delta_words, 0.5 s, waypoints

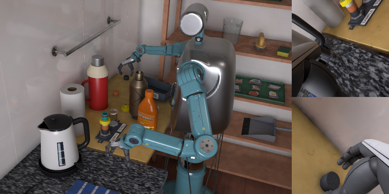R -89 1001 2155, 0 100 0, -97 0 24, 61, tips 15 8 124, 21 84 126, 4 85 125. L -70 967 1169, 0 100 0, 77 0 -64, 96, tips 15 12 123, 21 -106 124, 4 -106 125. Base. Camera 1849, 3 48 88, 100 -5 0

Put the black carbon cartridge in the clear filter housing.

R down 21 near 1 tipaway 0 close 14t499505499i500496500m500496500 L right 0 tipaway 0 B500500500
